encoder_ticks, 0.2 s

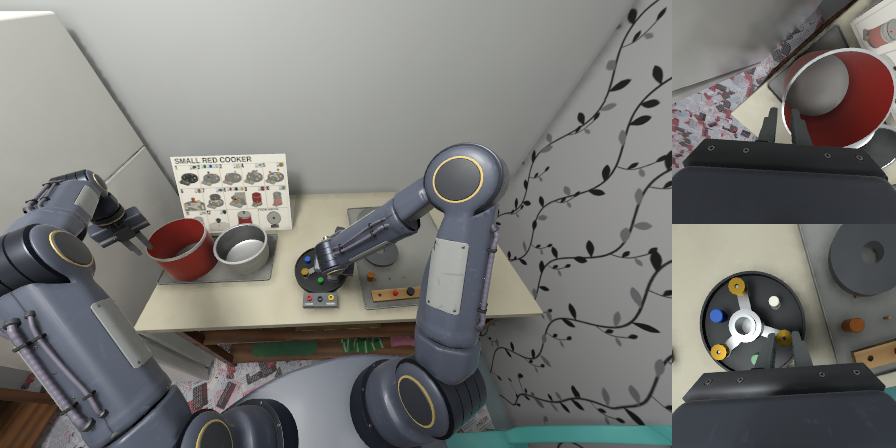R joints -10 36 16 124 -82 44 113, 423 -115 865, 37 -14 -92, -36 -93 0, 22. L joints 10 45 -19 51 -6 79 12, 578 438 965, -1 0 -100, 55 -83 0, 18. Torso joints 491. Base. Head -14 47. Camera 50 -19 1505, 66 -17 -74, -25 -97 0
1936,2455,2230,3464,1117,2543,3335,22,2164,2556,1837,2625,1983,2942,2181,18,491,0,0,2048,1885,2586

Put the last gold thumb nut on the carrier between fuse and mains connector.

1935,2458,2228,3466,1111,2542,3341,32,2164,2557,1837,2625,1983,2942,2181,18,491,0,0,2048,1884,2586
